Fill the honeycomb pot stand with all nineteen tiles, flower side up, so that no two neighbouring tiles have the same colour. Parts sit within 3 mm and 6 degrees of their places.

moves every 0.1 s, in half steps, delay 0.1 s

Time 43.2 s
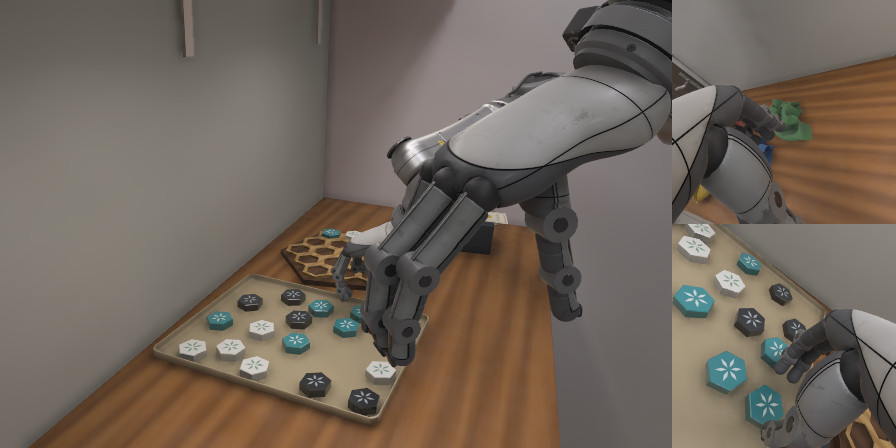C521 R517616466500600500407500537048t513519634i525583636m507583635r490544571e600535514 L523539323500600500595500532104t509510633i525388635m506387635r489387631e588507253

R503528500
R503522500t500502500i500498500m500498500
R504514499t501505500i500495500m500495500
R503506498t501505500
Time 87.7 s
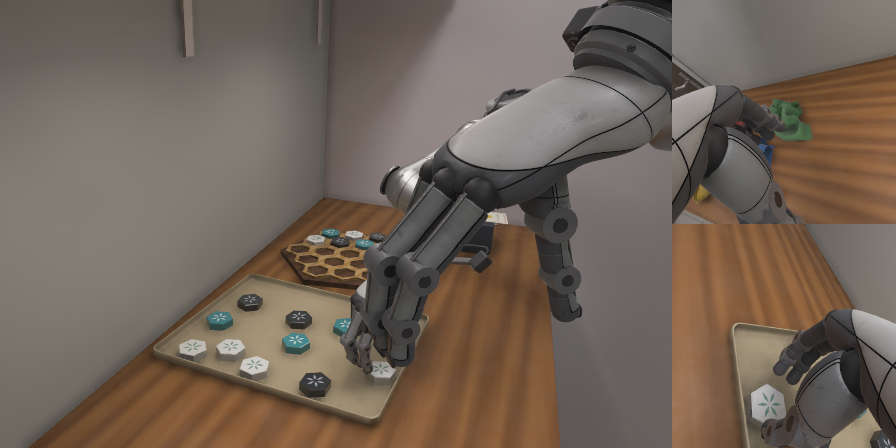C521 R522618423500600500414500449045t514520634i526581636m507581636r489543571e588542507 L522540323500600500595500532104t509510633i525388635m506387635r489387631e588507253

R503522500t500502500i500498500m500498500
R504514499t501505500i500495500m500494500
R503506498i500494500
R502500499t501505500i500494500m500494500
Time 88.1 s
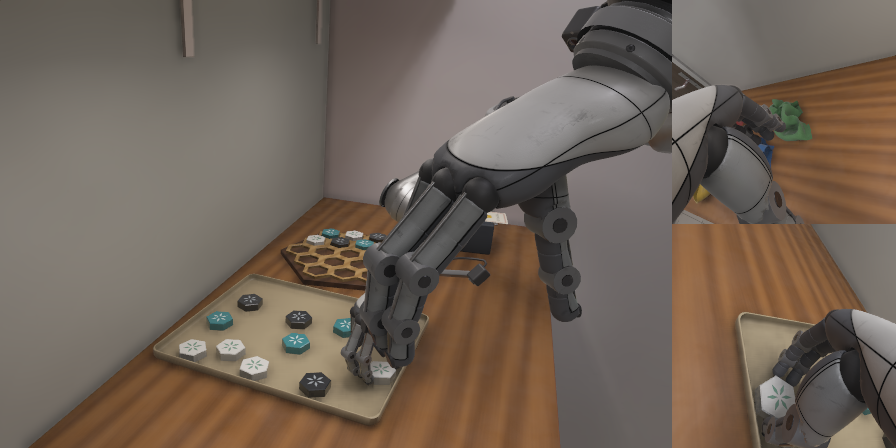C521 R522622423500600500414500449038t514523634i526577636m507577636r489543571e588545506 L522540323500600500595500532104t509510633i525388635m506387635r489387631e588507253

Rt500502500i500499500m500499500
Rt500507499i499498499m500497499r500500498
Rt501508498r500500497
Rt501509498i499496499m500495498r500500497
Rt501508499r500500497
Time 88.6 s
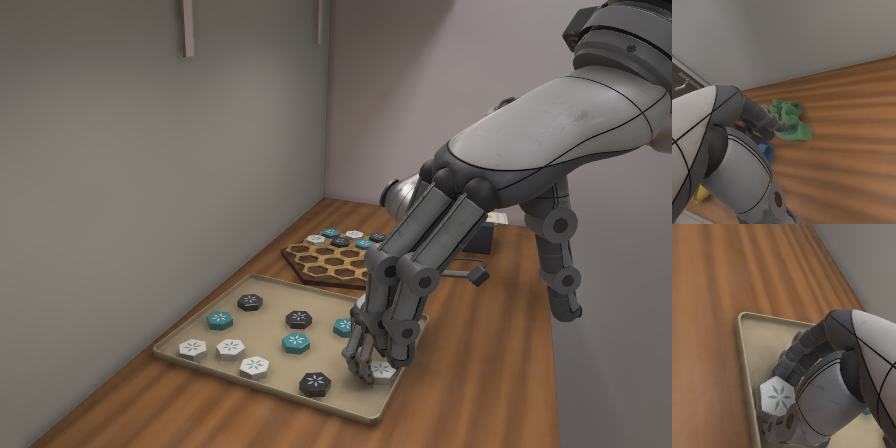C521 R522622423500600500414500449037t514524634i525577635m507577636r489543568e588545506 L522540323500600500595500532104t509510633i525388635m506387635r489387631e588507253

R502494499t500508499r500500497
R503484498t500508499r500500497
R503472500500502500500
R502464506500504500500t500508499r500501497
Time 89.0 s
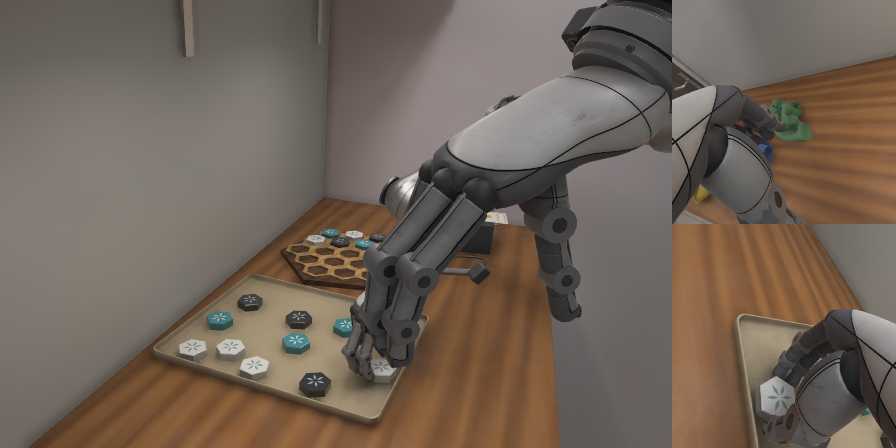C521 R522619424500600500414500449037t514524634i525576635m507576635r489543565e588543507 L522540323500600500595500532104t509510633i525388635m506387635r489387631e588507253

R501464522500512500500
R500470543500524500500
R497478562500532500500t500509498r500502499
R496486574500536500500
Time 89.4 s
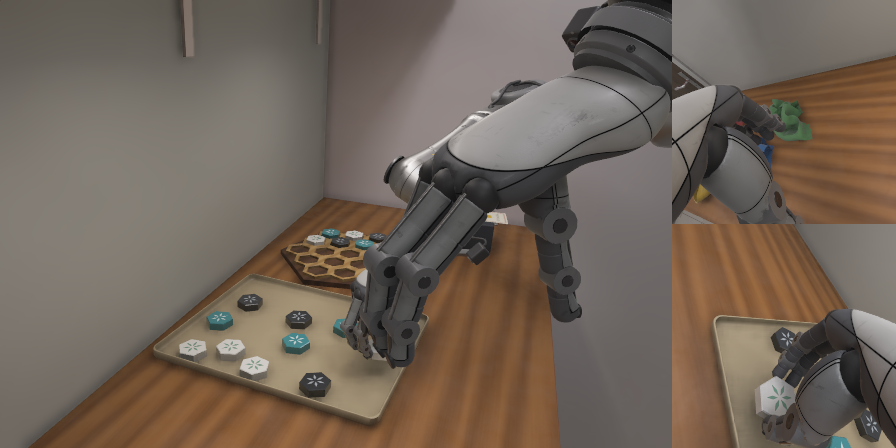C521 R521613432500600500407500462037t514524634i525576635m507576635r489545562e591535510 L522540323500600500595500531104t509510633i525388635m506387635r489387631e588507253

R493492580500538500500t500508498e530474517
R494496582502538499500t500508499i500496500
R496498584502538499500t500508499
R494498582501538502500t500508499
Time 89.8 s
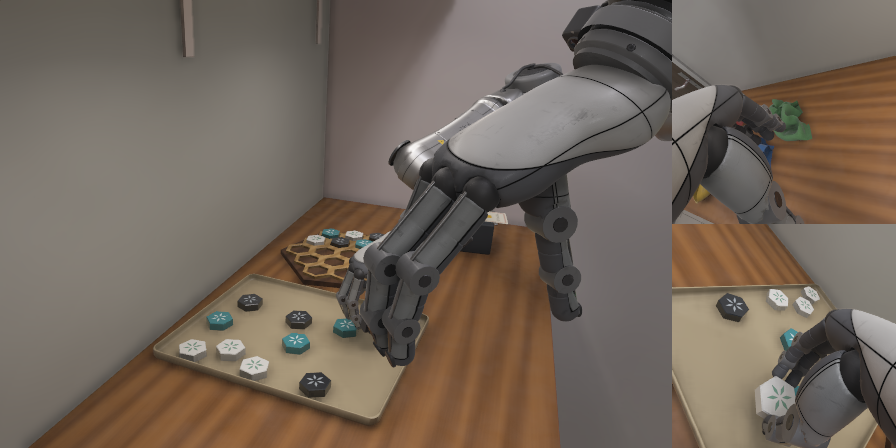C521 R520613447500600499401500485037t514523634i525576636m507576635r489546562e596530513 L522539323500600500595500532104t509510633i525388635m506387635r489387631e588507253

R494498582501538502500t500509498m499496499
R494498582503538500500t500509498
R494496582503538500500t500508499
R494496582501538502500t500508499i500496499
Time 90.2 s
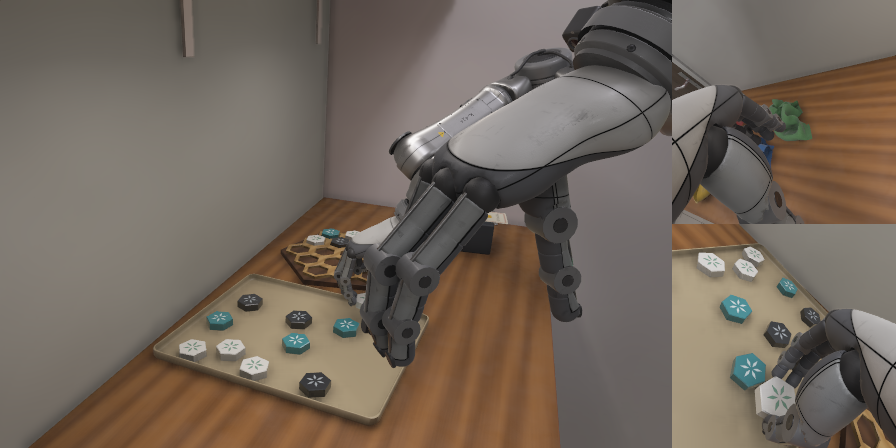C521 R518613466500600499401500517036t514524634i526576636m506576635r489546562e601522515 L522540323500600500595500532104t509510633i525388635m506387635r489387631e588507253

R496498581500538500500t500508499
R496498584502538499500t500509499
R494496582503538500500t500509498
R494496582503538500500t500509498e507506502
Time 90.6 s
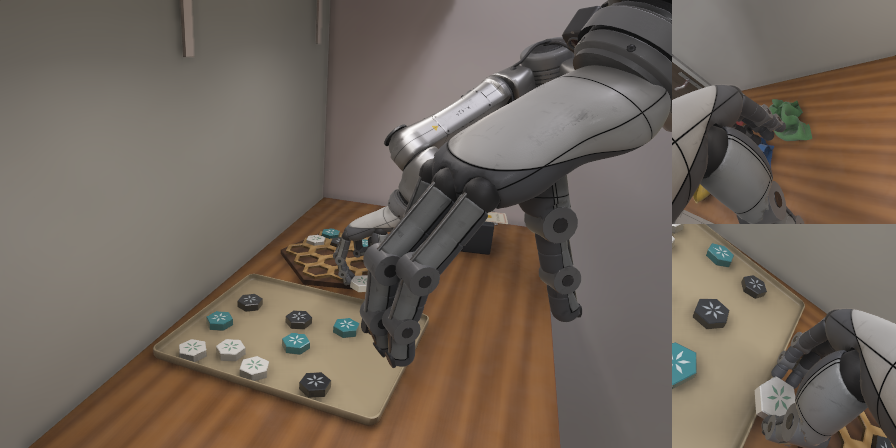C521 R516613482500600499408500539036t514523634i526576636m506576635r489546562e602519516 L522540323500600500595500532104t509510633i525388635m506387635r489387631e588507253

R496496581502538499500t500508498m500496499
R496498581500538500500t500508499
R494496582501538502500t500508499
R494496582503538500500t500508499
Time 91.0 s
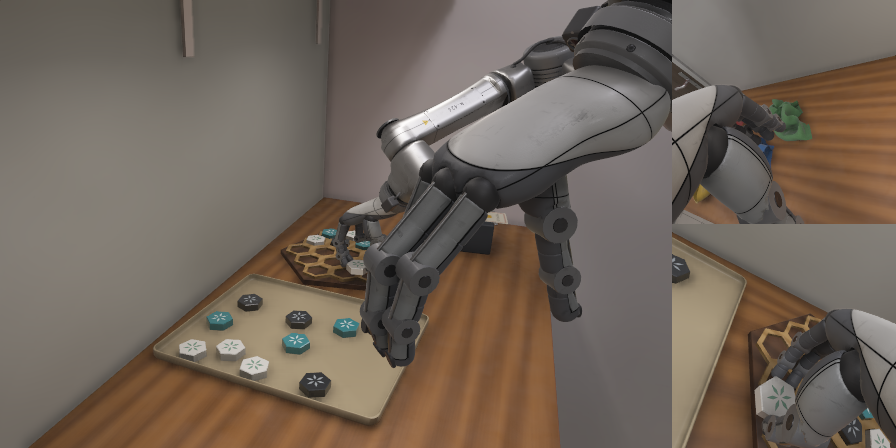C521 R515613499500600499422501563037t514523634i526576636m507576635r489546562e604518516 L522540323500600500595500532104t509510633i525388635m506387635r489387631e588507253

R494498582503538500500t500509498
R496500581501538502500t500509498
R496502581500536500500t500508498
R496504578502536499500t500508499e496540498
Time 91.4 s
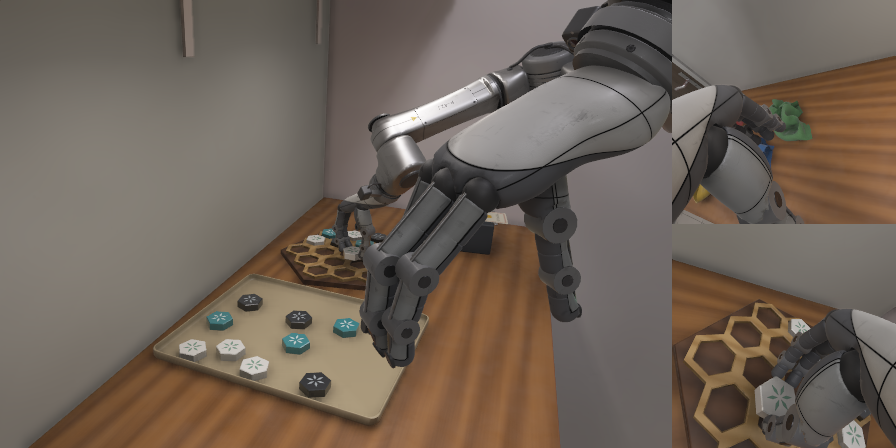C521 R513613516500600499443500582036t514524634i526576636m507576635r489546562e604520516 L522540323500600500595500532104t509510633i525388635m506387635r489387631e588507253

R497504565503532500500t500508499
R499506546503524500500t500508499
R499504526501514502500t500509499
R502500509501506502500t500509499
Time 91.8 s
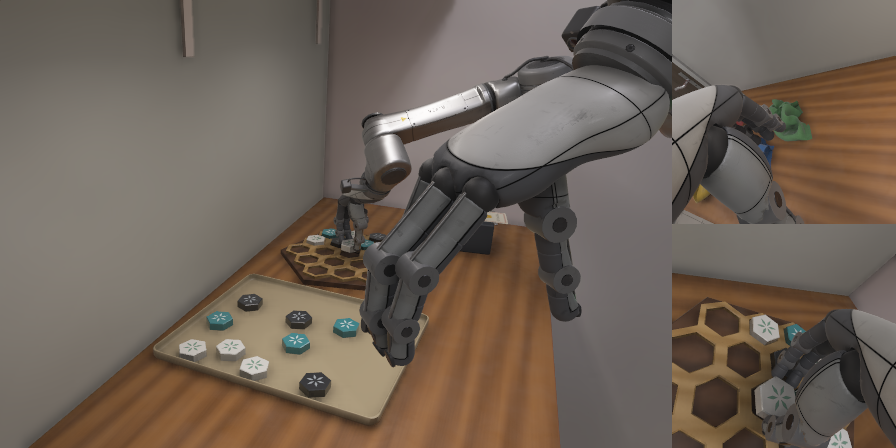C521 R512615529500600500460500592037t514523634i526576636m507576635r489546562e602527515 L522540323500600500595500532104t509510633i525388635m506387635r489387631e588507253

Rt500508498
Rt500508498
Rt500508498
R503500500t500508499
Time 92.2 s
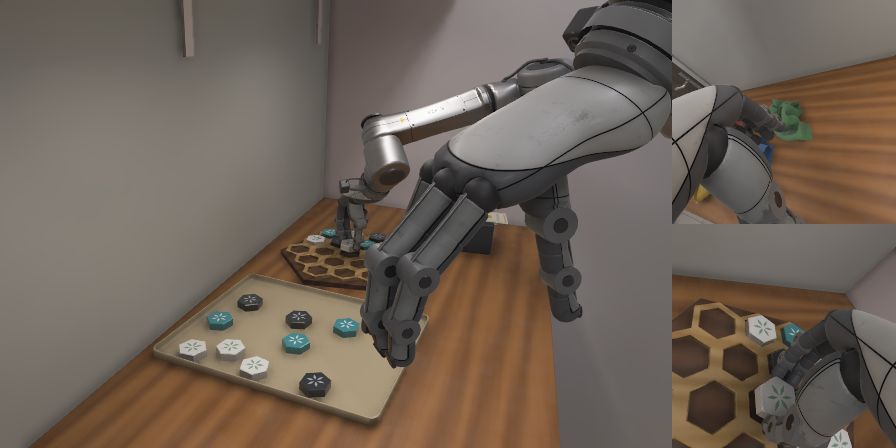C521 R512615529500600500462500592036t514523634i526576636m507576635r489546562e602527515 L523540323500600500595500532104t509510633i525388635m506387635r489387631e588507253

R501508502t500508499
R503514500t500504500i500498500m500498500
R502514499t500500499i500501500m500500501
R502510499t500500499m500501500
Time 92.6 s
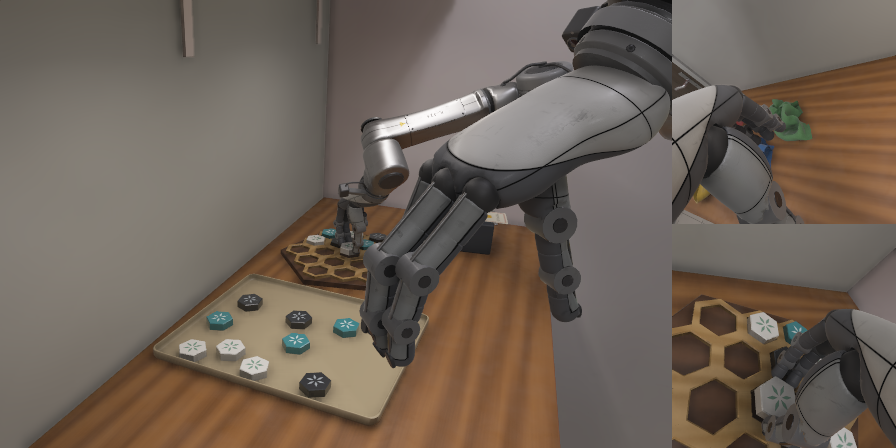C521 R512618530500600500462500592038t514523634i526577636m507577636r489546562e602530515 L522540323500600500595500532104t509510633i525388635m506387635r489387631e588507253

Rt500499500i500501500
R504500499i500501500m500502499
R504498499t500499500i500502500
R504496499t500498500i500502500m500504500
